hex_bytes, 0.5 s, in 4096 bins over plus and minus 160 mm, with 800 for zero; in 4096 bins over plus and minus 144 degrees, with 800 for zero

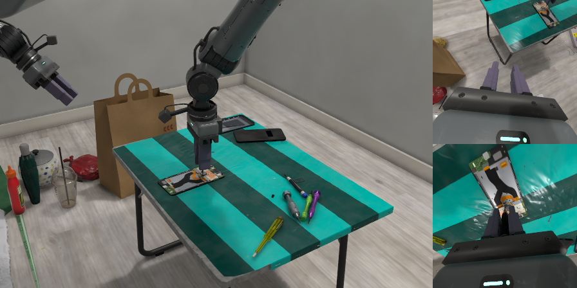R -32 590 1015, 0 100 0, -35 0 94, 20. L -402 500 1214, 69 72 -5, -7 0 -100, 29. Base. Camera 637, 0 47 88, 100 0 0

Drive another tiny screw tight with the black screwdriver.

7FE7FB8037FC800599D06800800800800800800B0F800800800
